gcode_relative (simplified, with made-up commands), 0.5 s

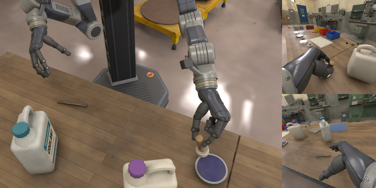R 333 -325 118, 51 51 -70, 73 -68 3, 96, tips 15 -12 123, 21 106 124, 4 106 125, -13 107 122, -28 104 102. L 778 9 123, 41 -55 -73, -89 -43 -18, 7, tips 15 -31 124, 15 -62 125, 7 -44 69, -10 -41 61, -21 -40 55. Camera 1066 -250 705, -63 20 -75, 31 95 -1

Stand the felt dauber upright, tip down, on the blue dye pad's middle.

T2 G91 G1 X29.4 Y27.5 Z-6.8 A-15.1 B2.6 C9.5 S0.0
